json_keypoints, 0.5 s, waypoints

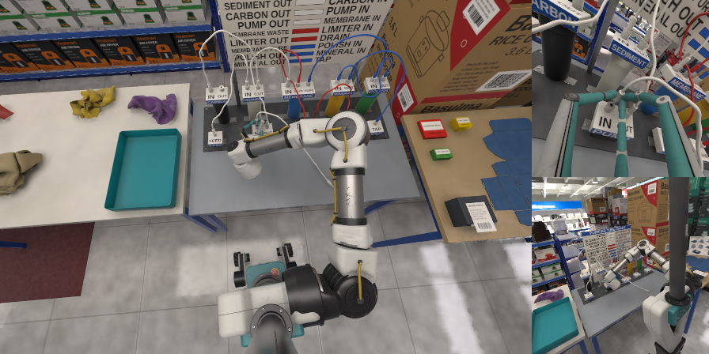R 742 -68 902, 90 -23 -38, -24 -97 2, 5, tips 0 -12 198, 3 7 196, -4 7 197. Base. Camera 156 -13 1740, 35 -6 -93, -16 -99 0
{"arm": {"points": [634.6, -40.9, 947.2, 745.2, -56.1, 901.4, 739.1, -80.8, 901.9], "thumb": [0.0, -12.2, 197.8], "index": [3.3, 6.8, 196.2], "middle": [-4.0, 6.5, 196.5]}, "base": [0.0, 0.0, 0.000]}

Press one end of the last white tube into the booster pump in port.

{"arm": {"points": [636.3, -41.4, 933.4, 750.2, -43.1, 887.2, 737.4, -94.9, 888.3], "thumb": [0.0, 15.8, 186.8], "index": [-20.7, -18.2, 180.2], "middle": [22.3, -12.9, 180.7]}, "base": [0.0, 0.2, 0.000]}
